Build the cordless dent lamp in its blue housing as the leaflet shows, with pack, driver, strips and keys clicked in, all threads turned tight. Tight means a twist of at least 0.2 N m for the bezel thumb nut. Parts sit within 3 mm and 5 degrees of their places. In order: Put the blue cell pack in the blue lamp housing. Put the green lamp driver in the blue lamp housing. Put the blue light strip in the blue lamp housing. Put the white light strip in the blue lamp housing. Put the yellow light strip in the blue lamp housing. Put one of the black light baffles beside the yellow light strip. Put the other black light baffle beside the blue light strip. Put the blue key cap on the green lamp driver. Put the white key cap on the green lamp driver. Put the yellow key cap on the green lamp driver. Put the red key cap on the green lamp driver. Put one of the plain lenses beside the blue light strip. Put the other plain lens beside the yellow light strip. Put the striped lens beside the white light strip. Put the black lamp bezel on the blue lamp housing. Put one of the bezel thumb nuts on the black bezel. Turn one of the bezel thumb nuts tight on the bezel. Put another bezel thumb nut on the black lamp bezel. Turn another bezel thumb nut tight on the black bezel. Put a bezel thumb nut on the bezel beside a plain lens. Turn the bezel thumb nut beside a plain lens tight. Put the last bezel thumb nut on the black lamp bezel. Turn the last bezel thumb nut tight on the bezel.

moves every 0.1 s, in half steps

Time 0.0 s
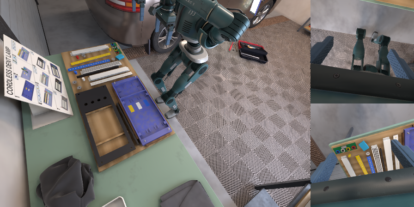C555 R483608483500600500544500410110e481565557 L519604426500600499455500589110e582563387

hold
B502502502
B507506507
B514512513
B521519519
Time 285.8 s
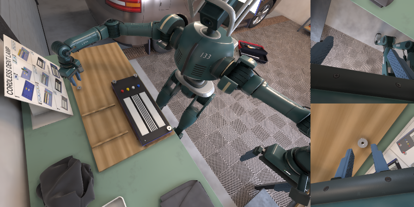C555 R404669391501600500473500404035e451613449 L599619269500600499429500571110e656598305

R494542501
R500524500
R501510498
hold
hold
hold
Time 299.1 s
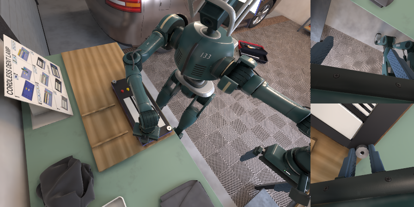C555 R507673311500600500597500474026e485615383 L599619269500600499429500571110e656598305

R500500500500612500500
R500500500500620500500e502512501
R500500500500618500500
R500500500500618500500
R500500500500618500500
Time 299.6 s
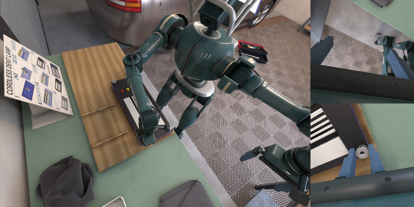C555 R507673311500600500532500405025e486617383 L599619269500600499429500571110e656598305

R500500500500618500500
R500500500500618500500
R500500500500618500500
R500500500500620500500
R500500500500618500500e503516502
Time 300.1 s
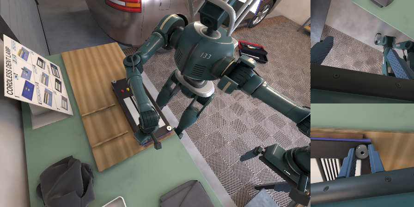C555 R507673311500600500422500437025e486618383 L599619269500600499429500571110e656598305

R502500501500618500500
R502500501500618500500
R502500501500618500500
R502500501500618500500
R502500501500618500500
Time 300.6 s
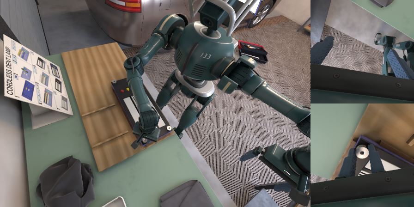C555 R507673311500600500408500540025e487621384 L599619269500600499429500571110e656598305

R502500501500618500500
R502500501500620500500
R502500501500618500500
R502500501500618500500
R502500501500618500500e507518500
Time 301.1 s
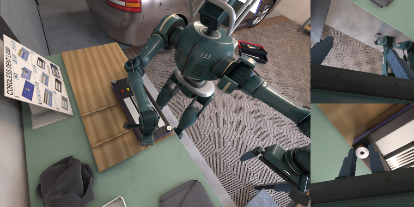C555 R507673311500600500495500600025e488624384 L599619269500600499429500571110e656598305

R502500501500618500500
R502500501500618500500
R502502501500618500500
R502502501500612500500
R502502501500570500500
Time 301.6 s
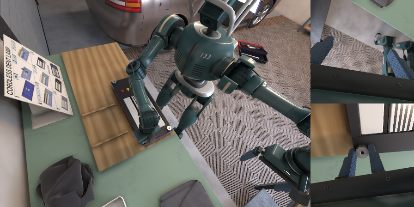C555 R507673311500600500583500555025e489628384 L599619269500600499429500571110e656598305

hold
hold
hold
R502500501500450500510
R502500501500400500505
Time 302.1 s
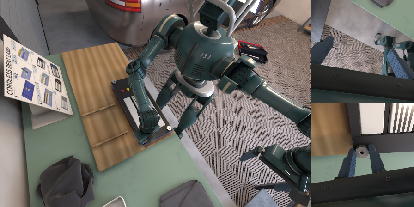C555 R507673311500600500571500570030e489627384 L599619269500600499429500571110e656598305

R500500500500380500500
R498500499500380500500
R498500499500380500500
R500500500500380500500
R500500500500380500500
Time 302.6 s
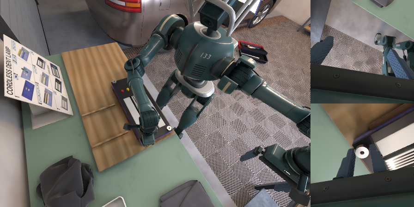C555 R507673311500600500467500594030e487624384 L599619269500600499429500571110e656598305

R500500500500382500500
R500500500500382500500e498494499
R500500500500380500500
R500500500500380500500
R498498499500380500500
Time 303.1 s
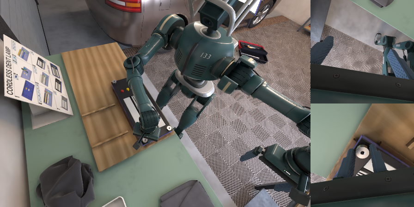C555 R507673311500600499403500523030e487621384 L599619269500600499429500571110e656598305

R500500500500382500500
R500500500500382500500
R500500500500380500500
R498500499500380500500
R500500500500380500500
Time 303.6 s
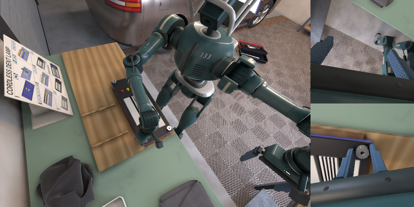C555 R507674311500600499445500417030e486618384 L599619269500600499429500571110e656598305

R500498500500380500500
R500500500500380500500
R500500500500382500500e500500500
R500500500502380501500
R500500500502380501500
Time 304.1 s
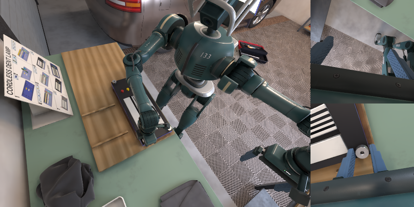C555 R507673311500600500540500409030e486617383 L599619269500600499429500571110e656598305

R500500500500380500500
R499500502500380500500
R500500500500380500500
R501500498500396500491
R500500500500480500500
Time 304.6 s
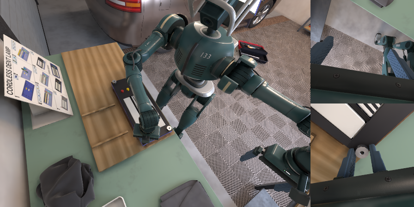C555 R507673311500600499600500492029e485615383 L599619269500600499429500571110e656598305

R500500500500568500500
R500500500500610500500
R500500500500620500500e502512501
R500500500500620500495
R500500500500620500500
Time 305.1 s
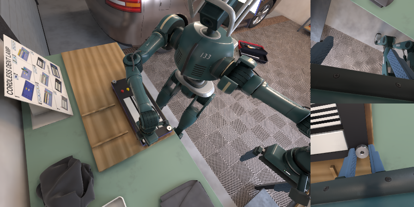C555 R507673311500600500547500412025e486617383 L599619269500600499429500571110e656598305

R500500500500620500500
R500500500498620499500
R500500500498620499500
R500500500500620500500
R500500500500620500500
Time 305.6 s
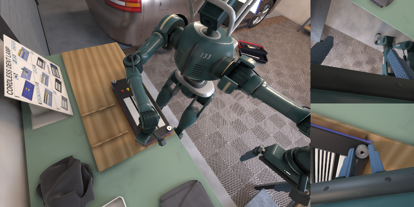C555 R507674311500600500442500419025e486618383 L599619269500600499429500571110e656598305

R500500500500620500500
R500500500500620500500e503514502
R500500500500620500500
R500500500500620500500
R500500500500620500500
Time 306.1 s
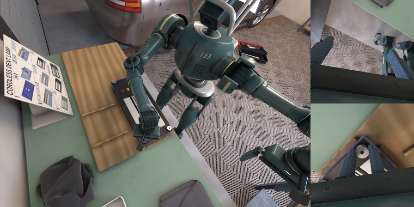C555 R507674311500600500401500517025e487621384 L600619269500600499429500571110e656598305

R500500500500620500500
R500500500500620500500
R500500500500620500500
R500500500500620500500e504514500
R500500500500620500500
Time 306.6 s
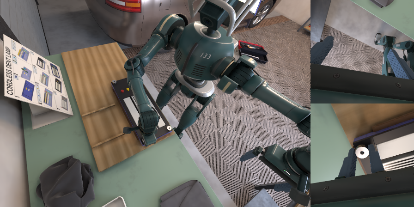C555 R507674311500600500472500596025e487623384 L600619269500600499429500571110e656598305

R500500500500620500500
R500500500500618500500
R500502500500618500500
R500502500500620500500e509518501
R500502500500612500500
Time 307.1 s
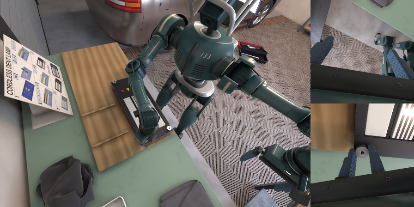C555 R507674311500600499573500568025e489627384 L599619269500600499429500571110e656598305

R499502502500570500500
R501502503500526500500
hold
hold
R500502500502450501510
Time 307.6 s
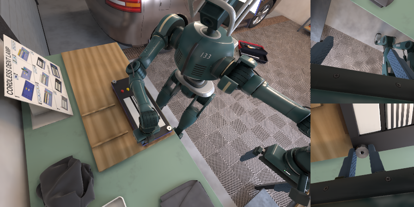C555 R507674311500600499584500555025e489628384 L599619269500600499429500571110e656598305

R500500500502400501505
R500500500500382500500
R499500502500380500500
R500500500500380500500
R500500500500380500500
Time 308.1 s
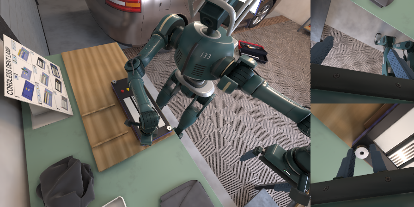C555 R507674311500600500489500599030e488624384 L599619269500600499429500571110e656598305

R500498500500380500500
R500500500500380500500
R500500500500382500500
R500500500500382500500e498496499
R500500500500380500500
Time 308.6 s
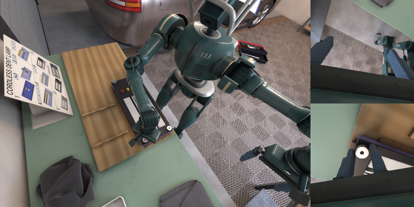C555 R507674311500600500406500535030e487621384 L599619269500600499429500571110e656598305

R500500500500380500500
R498498499500380500500
R500498500500380500500
R500500500500380500500
R500500500500382500500
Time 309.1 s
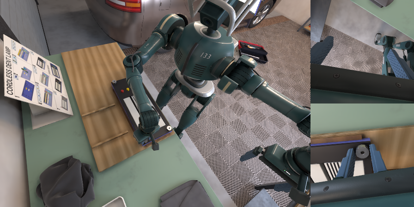C555 R507674311500600499428499431030e486619384 L599619269500600499429500571110e656598305

R500500500500382500500
R500500500500380500500
R500500500500380500500
R500500500502380501500
R500500500502380501500
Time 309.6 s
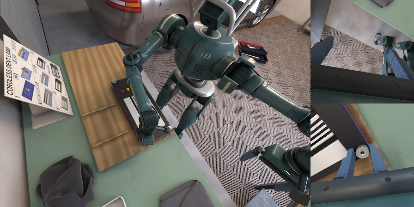C555 R507674312500600500519500402030e485617384 L599619269500600499429500571110e656598305

R501500498500380500500
R500500500500380500500e499504502
R498500499500380500500
R500500500500382500500
R500500500500396500491
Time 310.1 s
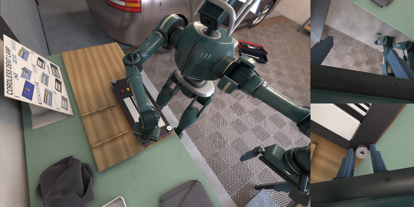C555 R507674311500600499599500484030e485616384 L599619269500600499429500571110e656598305

R500500500500478500500
R500500500500568500500
R500500500500612500500
R500500500500620500500
R500500500500620500495
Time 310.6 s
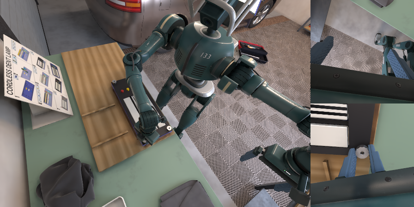C555 R507674311500600499565500424025e485616384 L599619269500600499429500571110e656598305

R500500500500620500500
R500500500500620500500
R500500500500620500500
R500500500500620500500e503510499
R500500500500620500500
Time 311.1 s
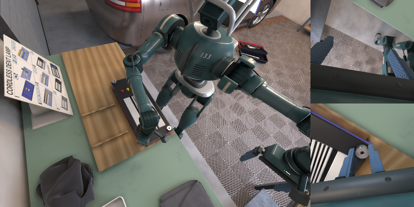C555 R507674311500600500461500408025e486618383 L599619269500600499429500571110e656598305

R500500500498620499500
R500500500498618499500
R500500500500618500500
R500500500500620500500e504514500
R500500500500620500500
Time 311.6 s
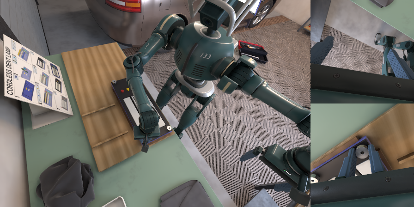C555 R507674311500600500400500494025e486620384 L599619269500600499429500571110e656598305

R500500500500620500500
R500500500500620500500
R500500500500620500500
R500500500500620500500
R502500501500620500500
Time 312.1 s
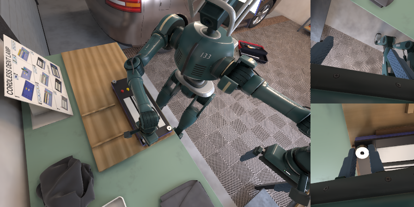C555 R507674311500600500451500587025e487623384 L599619269500600499429500571110e656598305

R502500501500620500500
R502500501500620500500e506518501
R502500501500620500500
R502500501500620500500
R502500501500620500500
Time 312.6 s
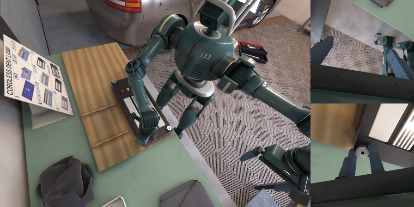C555 R507674311500600500557500582025e489626384 L599619269500600499429500571110e656598305

R502500501500612500500
R502500501498570499500
hold
R502500501500504500500
hold
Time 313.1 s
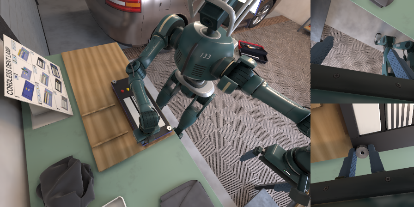C555 R507674311500600499586500551025e489628384 L599619269500600499429500571110e656598305

hold
R502500501500450500510
R500500500500404500506
R498500499500386500500
R498500499500386500500
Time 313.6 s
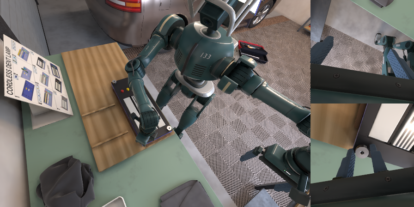C555 R507674311500600499536501593031e488626384 L599619269500600499429500571110e656598305

R500500500500386500500
R500500500500386500500
R500500500500386500500
R500500500500386500500
R500498500500384500500e500498500
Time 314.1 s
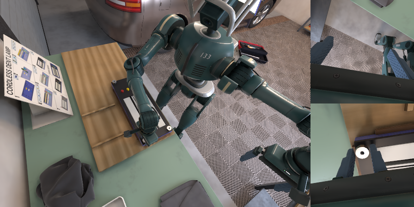C555 R507674311500600499436500577031e487622384 L599619269500600499429500571110e656598305

R500498500500384500500
R500500500500386500500
R498500499500386500500
R500500500500386500500
R500500500500386500500
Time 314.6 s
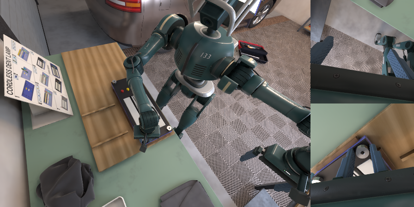C555 R507674311500600500400500491031e487620384 L599619269500600499429500571110e656598305

R500500500500386500500
R500500500500384500500
R500500500500386500500
R500500500500386500500
R498500499500386500500
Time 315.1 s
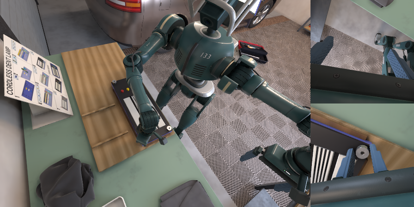C555 R507674311500600500470500405031e486618384 L599619269500600499429500571110e656598305

R498500499500386500500
R500500500500386500500
R500500500500386500500
R500500500500386500500
R500500500500400500469
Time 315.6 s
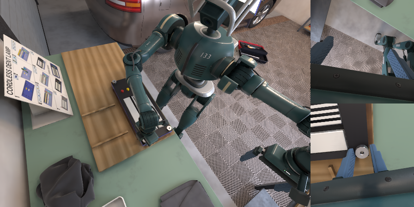C555 R507674311500600499568499426030e486616383 L599619269500600499429500571110e656598305

R500500500500480500500
R500500500500568500500e502512501
R500500500500610500500
R500500500500618500500
R500500500500618500500
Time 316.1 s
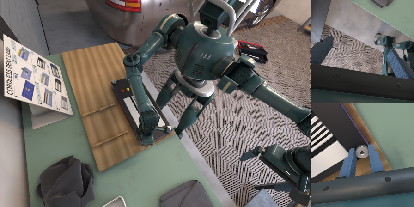C555 R507674311500600499505500400024e486618384 L599619269500600499429500571110e656598305

R500500500500618500500
R500500500500618500500
R500500500500618500500
R500500500500618500500
R500500500500620500500
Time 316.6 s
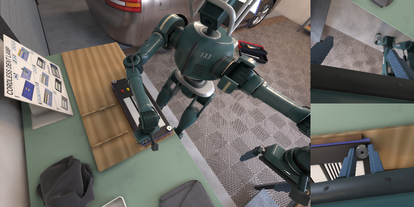C555 R507674311500600500414500450024e486619384 L599619269500600499429500571110e656598305

R500500500500620500500
R500500500500618500500
R500500500500618500500e503514502
R500500500500618500500
R500500500500618500500
